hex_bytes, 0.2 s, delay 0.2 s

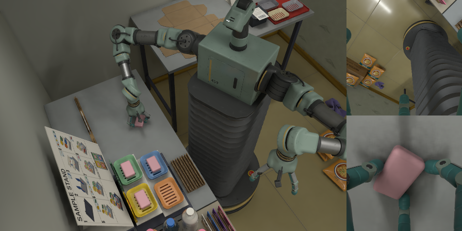R -247 1408 972, 0 100 0, -99 0 15, 61, tips 0 -39 146, 32 19 146, -33 19 146. L 315 1041 476, 1 100 0, -99 1 -16, 142, tips 0 82 147, 71 -41 147, -71 -41 147. Base. Camera 1419, -3 82 58, 100 4 0

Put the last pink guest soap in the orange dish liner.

80E7F6777800800800B8B80081B7FD8037E58037F47FF809800800800800800800000800800800800800800800800800800800800
